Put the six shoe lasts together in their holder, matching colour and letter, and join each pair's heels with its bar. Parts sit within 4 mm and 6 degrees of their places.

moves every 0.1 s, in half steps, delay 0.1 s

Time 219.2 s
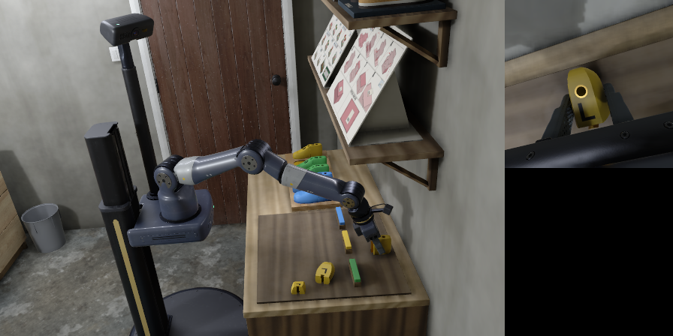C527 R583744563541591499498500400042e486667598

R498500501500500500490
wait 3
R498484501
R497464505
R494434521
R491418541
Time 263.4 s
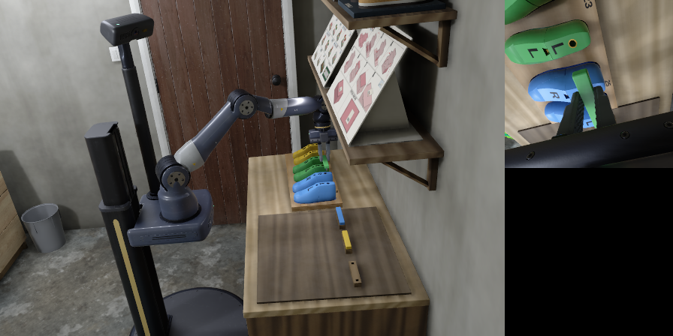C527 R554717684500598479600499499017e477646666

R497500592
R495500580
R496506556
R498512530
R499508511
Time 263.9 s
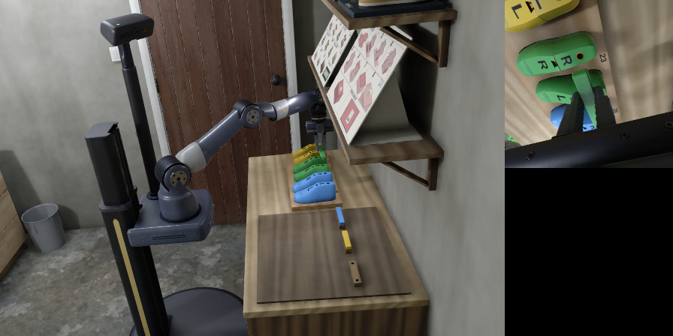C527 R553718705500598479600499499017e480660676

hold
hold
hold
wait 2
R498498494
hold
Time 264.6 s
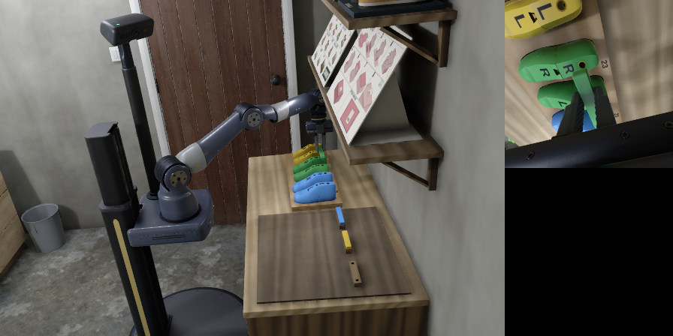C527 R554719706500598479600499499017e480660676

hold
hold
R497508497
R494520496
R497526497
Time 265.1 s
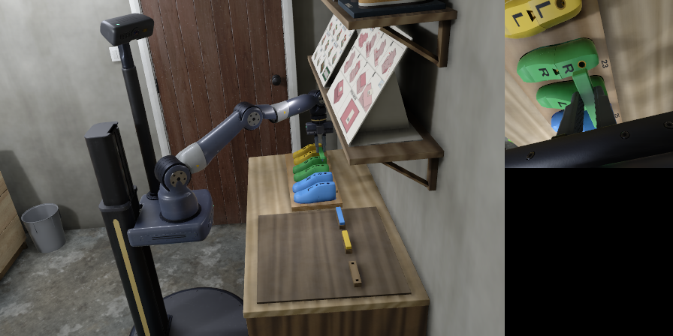C527 R553721706500598479600499499017e480660676

R497528499
R497528499
R497520497
R499514498
R499510498
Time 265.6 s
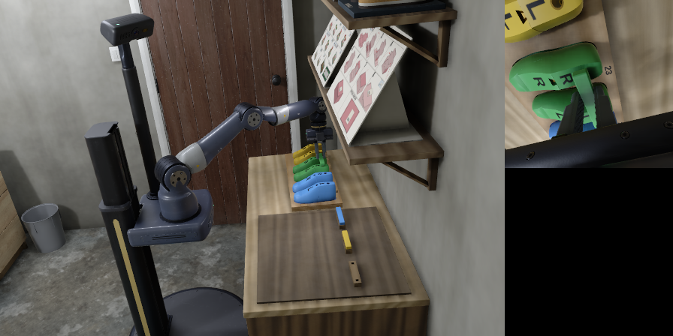C527 R553728706500598479600499499017e480661676

hold
hold
R497502499500500500512
hold
hold
hold
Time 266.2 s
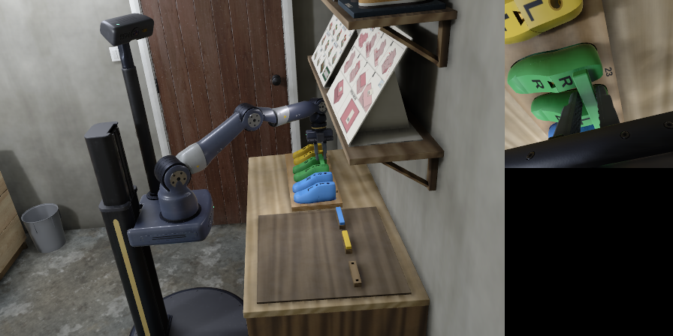C527 R553729706500598479600500499026e480661676

R497490497
R499478496
R499470496
R499470496
R499478485
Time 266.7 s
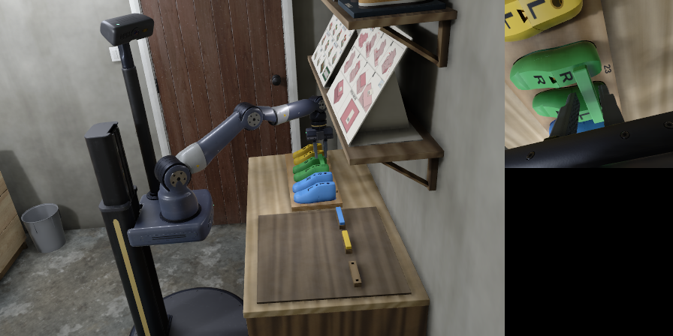C527 R553725705500598479600499499029e480659676

R499490466502502499500
R502496442504502501503
R502496419506500500500
R502498406506500500500
R503498402506500500500
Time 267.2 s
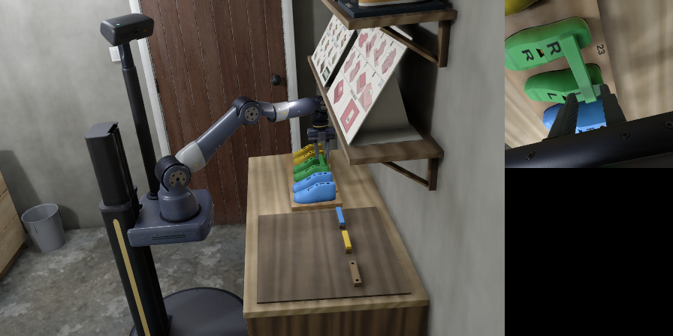C527 R554723691500598483600499499032e478647666

R505498401506500500500
R504498399506500500500
R502498400506500500500
R502498400506500500500
R505496401506500500500
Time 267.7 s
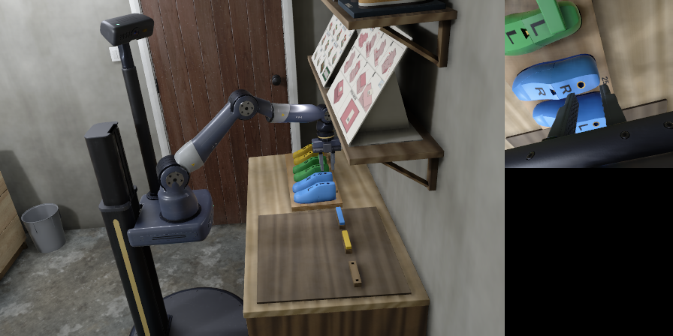C527 R555723667500599488600500498032e477640653

R504498399506500500500
R502498400506500500500
R503498402506500500500
R504502399
R505512401504502501500
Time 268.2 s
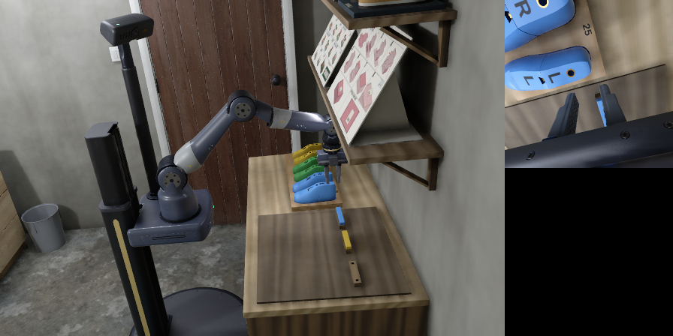C527 R557723640500600495600500499032e477636638

R503526408506502500500
R502542413506500500500
R502542432504500499500
R500532456502500499500
R499518477
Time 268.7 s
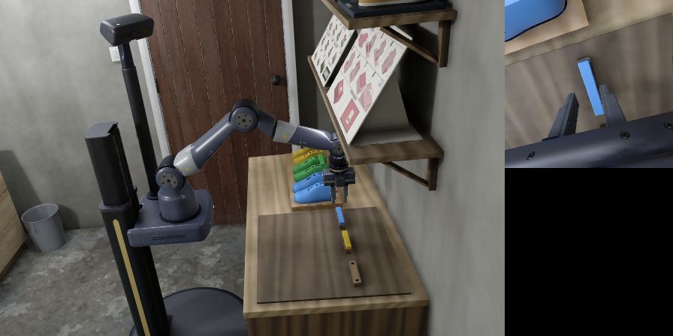C527 R558732615500600500600500498032e481642625

hold
hold
hold
hold
hold
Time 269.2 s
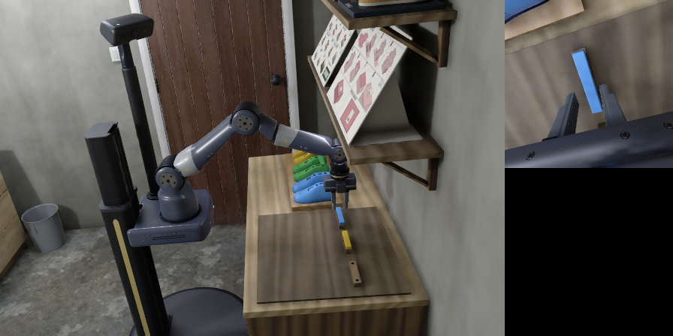C527 R558734614500600500600500498032e481642624

R499498503
hold
hold
hold
R497522499
R497542499
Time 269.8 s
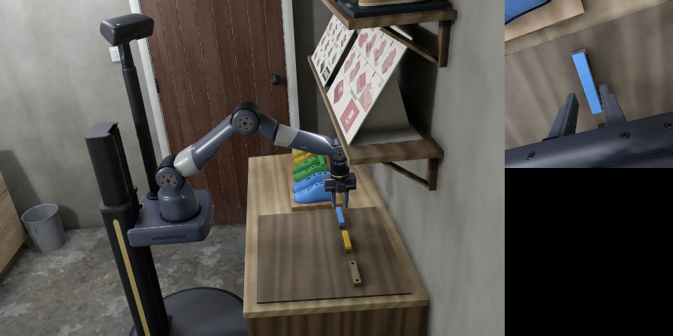C527 R558734614500600500600500498032e482643624

R497544499502500499500
R497532499502500499468
R497518499
R498506501
hold
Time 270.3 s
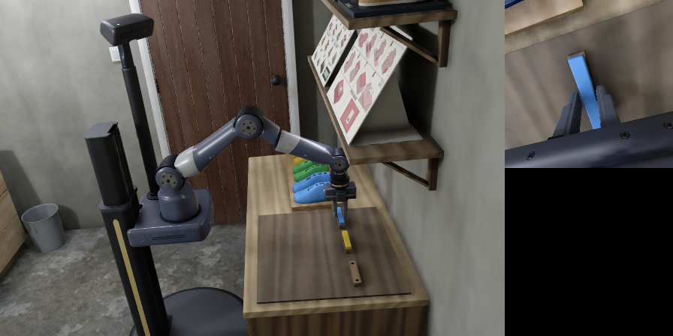C527 R558743614500600501600500498018e484646624

hold
R498488501
R498470501
R499444503
R498426507
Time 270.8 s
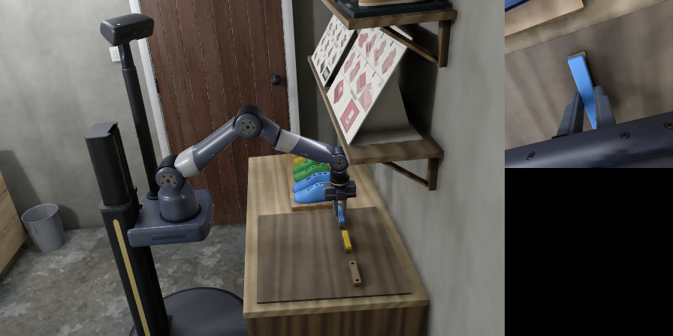C527 R558739614500600501600500498017e482643624

R496418525
R494420544
R492432566
R491450581
R488472590
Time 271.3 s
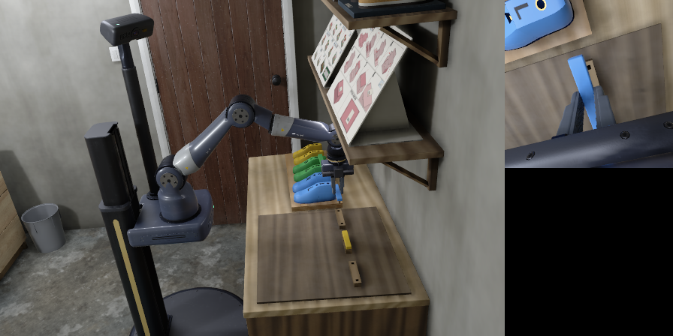C527 R557721623500600500600500498017e477636629

R487490593
R487498593502498499500
R488498590
R488498584
R489498575
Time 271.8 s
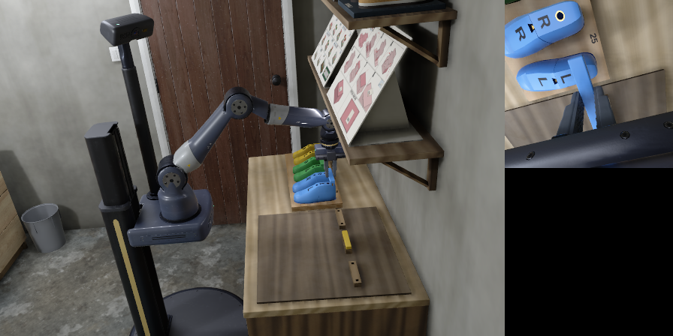C527 R554718651500600501600500499017e474633643

R492502553
R496504531
R497504511
hold
R497498499
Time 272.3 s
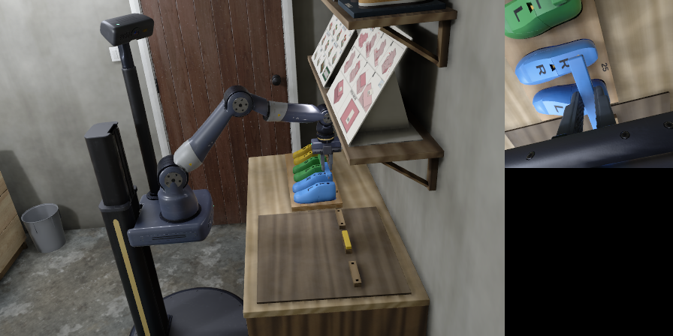C527 R553719661500600501600500499017e474634646

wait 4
R499498496
hold
hold
hold
R496506499
R494514500
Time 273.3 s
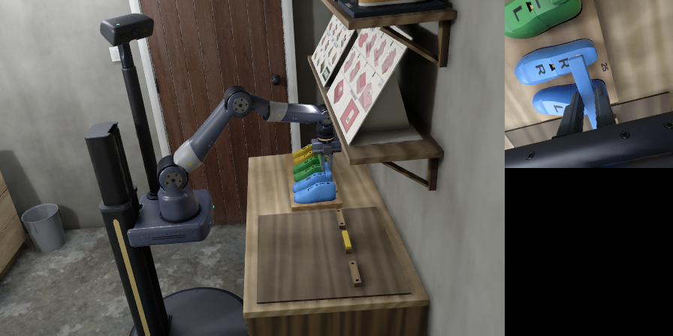C527 R554719661500600501600500499017e474634646

R494522500
R496528499
R497526499
R497522499
R497514499
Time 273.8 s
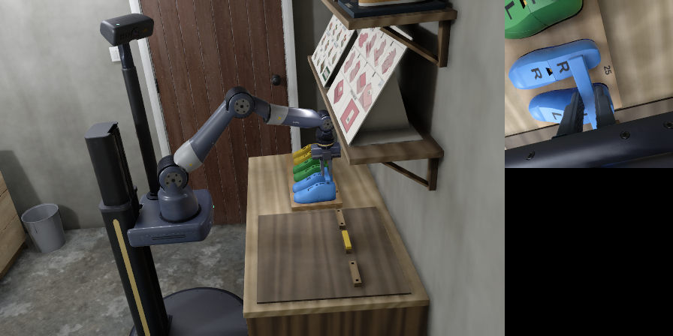C527 R553725661500600501600500499017e476635647

R497510499
hold
hold
R497502499500500500512
hold
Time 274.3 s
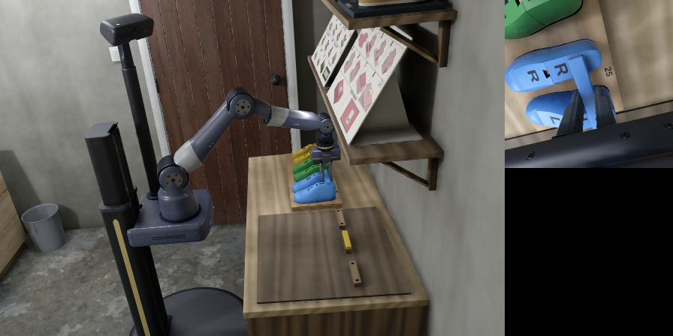C527 R553727661500600501600500499017e476636647

hold
hold
R499490498
R499478498
R497470497
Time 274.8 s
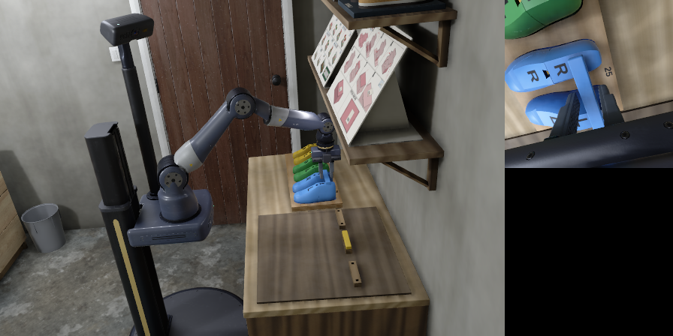C527 R553726661500600501600500499029e476636647

R499470496
R501480483502500499500
R499490460506500500500
R501496434509500501503
R503498415511500501500
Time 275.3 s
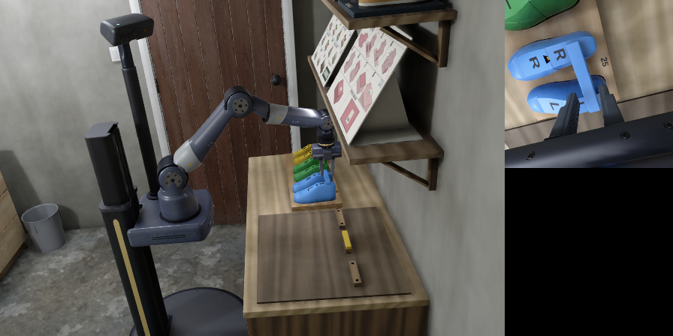C527 R553722655500600504600500499029e475634644

R503500402513500500500
R502498398513500500500
R504498398513502500500
R504498398513502500500
R504498398512500498500
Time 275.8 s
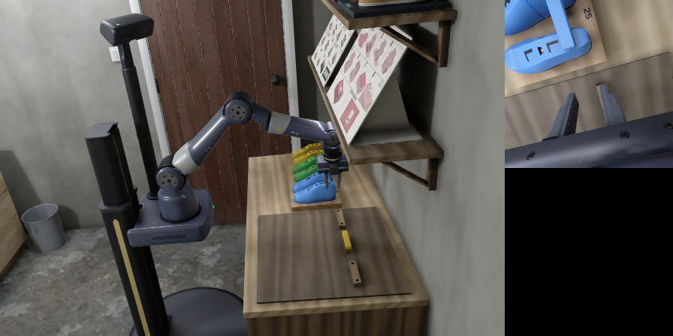C527 R555722626500599516600500498032e476635626

R504498398512500498500
R504498399513500500500
R502498400513500500500
R504504398513500500500
R504514399513500500500
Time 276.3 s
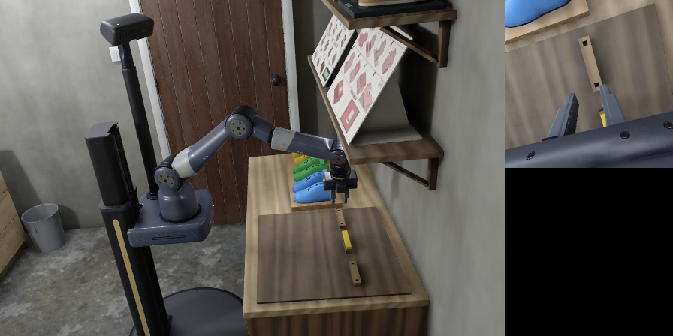C527 R556722598501596528600500499032e479644609

R504530406513502500500
R502544413510502499500
R502548430508500499500
R501538453506500500500
R499520477
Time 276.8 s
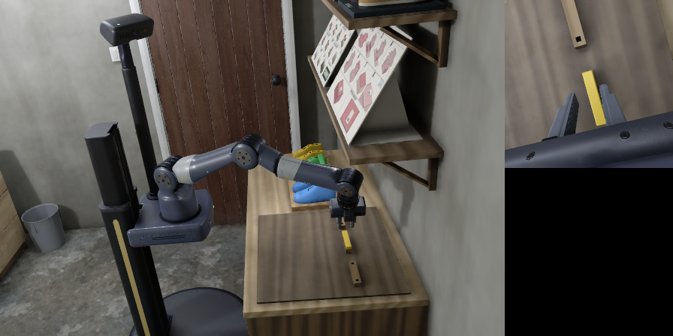C527 R557732578500593537600500498032e482660596

R497506492
hold
hold
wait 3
R499498503
R499498504
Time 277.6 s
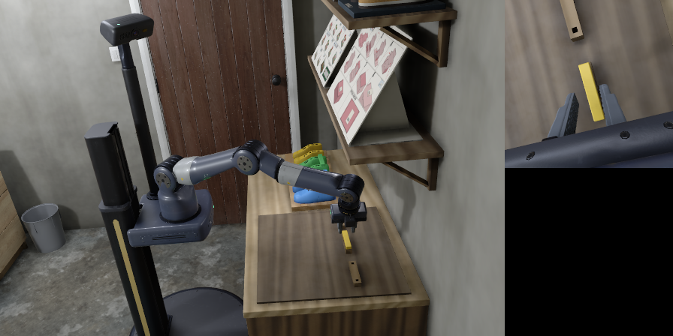C527 R557733576501593537600500498032e483665593

hold
hold
hold
R497520499
R497540499502498499500
R498544501
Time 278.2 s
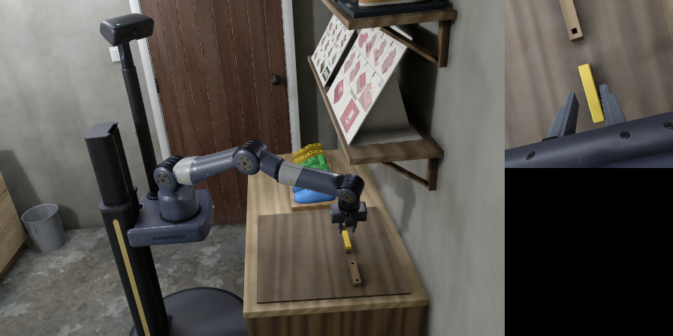C527 R557735576501593537600500498032e483665593

R500530500499500498468
R498518501
R498506501
hold
hold
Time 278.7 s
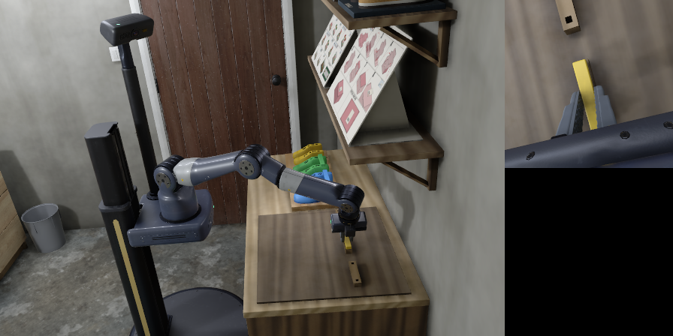C527 R557743576501593538600499499018e484669593

hold
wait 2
R498484501
R498466501
R499440504
R498424513
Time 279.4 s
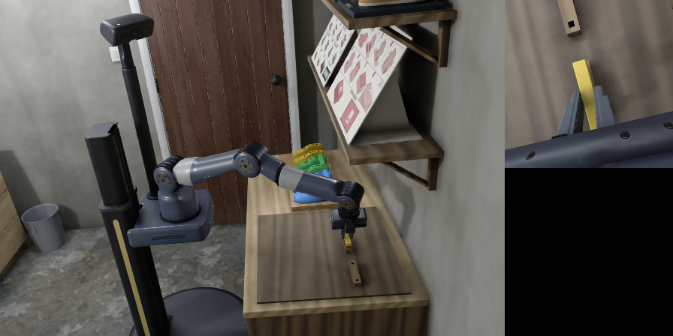C527 R557736576501593538600499498017e483665593

R498414532
R498416556
R496426575
R495442586
R496462596
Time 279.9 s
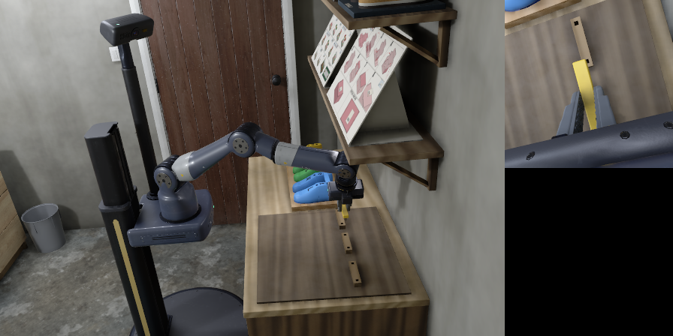C527 R557716592501593538600499498017e479648603

R496482601
R494494603
R494498603
R494498603
R494498603
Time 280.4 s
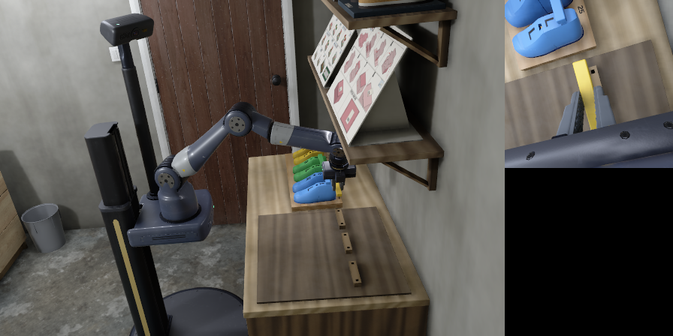C527 R556714620501593538600500499017e476637617

R494498603
R496498601
R496496602
R496498602
R494498601
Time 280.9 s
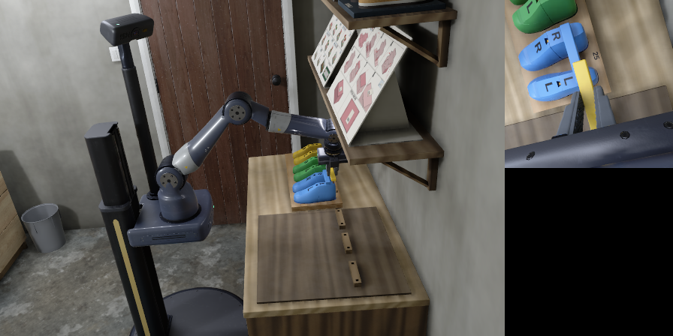C527 R556714649501593538600500498017e475633631

R494498601
R494498601
R496498602
R496498602
R496498602
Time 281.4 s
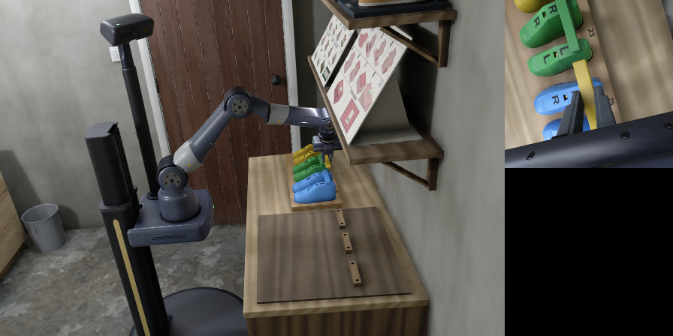C527 R555714677501593538600500499017e475634644

R496498601502500499500
R495498599
R494498601
R494496601
R494498601
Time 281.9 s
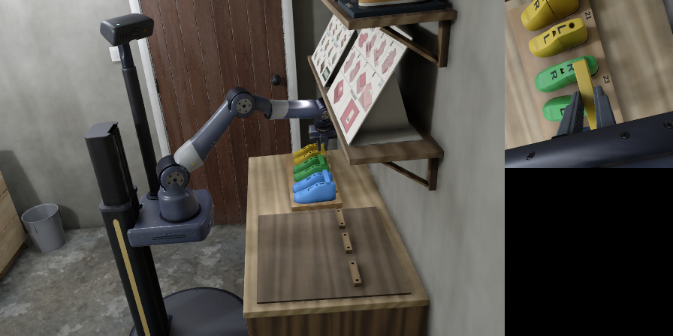C527 R554714702501593538600500499017e476638654

R496498601
R496498602
R495500599
R495512592
R496524582
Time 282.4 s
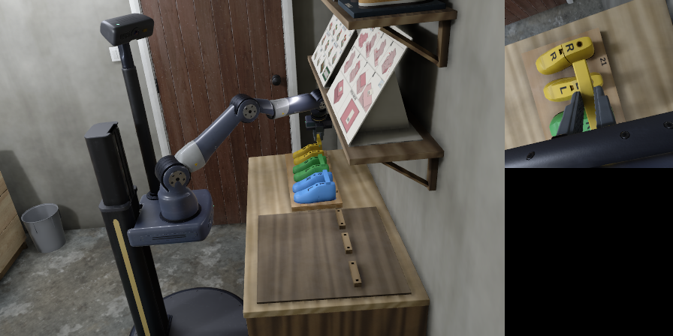C527 R554715730501593538600500499017e478649669

R498528556
R498522530
R497510511
hold
hold
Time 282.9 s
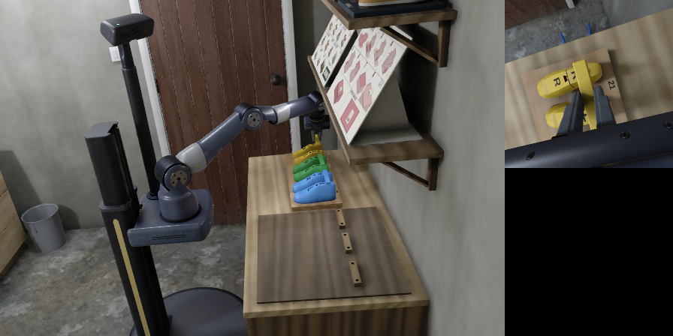C527 R553720742501592538600500499017e480661677

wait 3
R499496496
hold
R499498496
R499498496
hold
hold
R499506498502498499500
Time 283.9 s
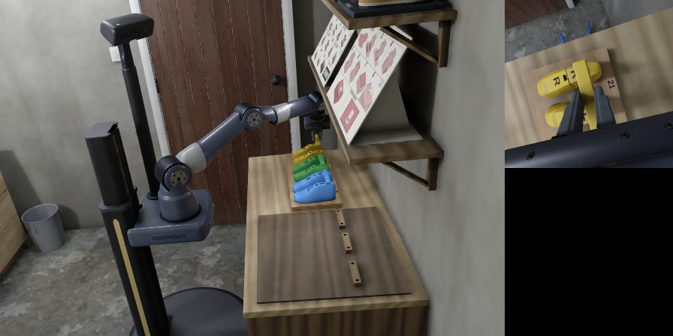C527 R554720741501592538600500499017e480660676

R502516499
R502526499
R499528498
R497526499
R497520499
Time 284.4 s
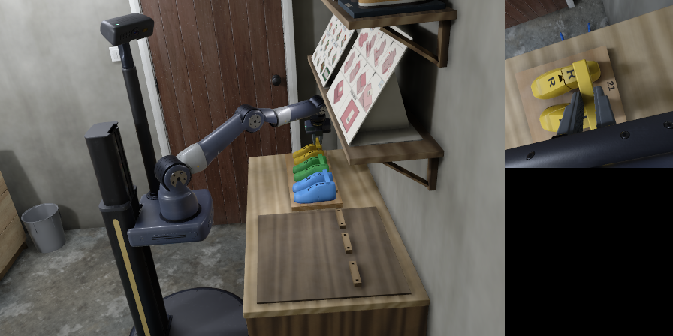C527 R554726741501592539600500500017e481663677

R497514499
R497508497
R497504497
hold
hold
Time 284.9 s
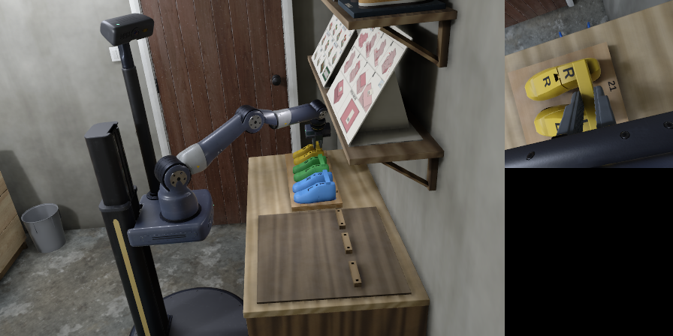C527 R554730741501592539600499499017e481663677

hold
R499498498500500500512
hold
R497498499
hold
R497488499
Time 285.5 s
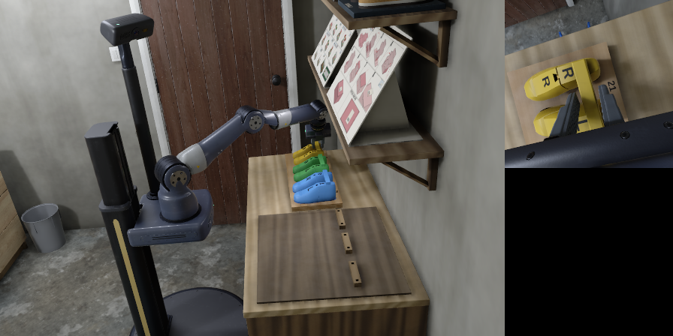C527 R554730741501592539600500499029e481664677

R499474498
R493450498
R480426498
R460414499
R441414499
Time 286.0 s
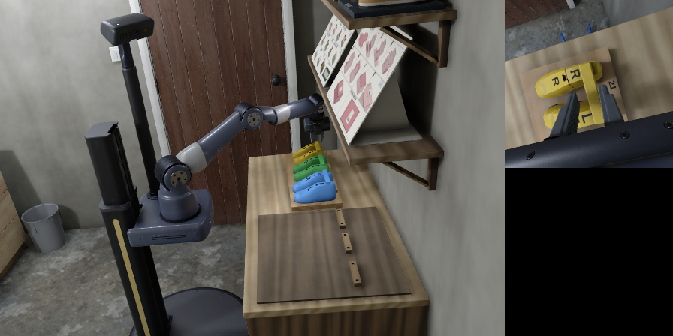C527 R552718741501592539600499499029e477654676

R425420498500498500540
R417428496500498500540
R413446498500500500540
R415466499498500501540
R428484499499500503540
